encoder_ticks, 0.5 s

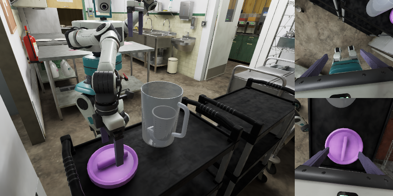R joints 101 18 120 52 59 71 62, 484 -601 899, 0 0 -100, 83 -56 0, 115. L joints 132 9 -82 89 -48 102 -92, 305 -17 1226, 0 0 -100, 0 -100 0, 128. Torso joints 374. Camera 738 -940 1327, -31 83 -47, 93 37 3
3200,2255,3419,2645,2725,2857,2748,115,3548,2155,1113,3064,1504,3213,999,128,374

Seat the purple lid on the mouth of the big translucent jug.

3138,2268,3447,2617,2751,2822,2755,42,3548,2156,1113,3065,1504,3213,999,128,374
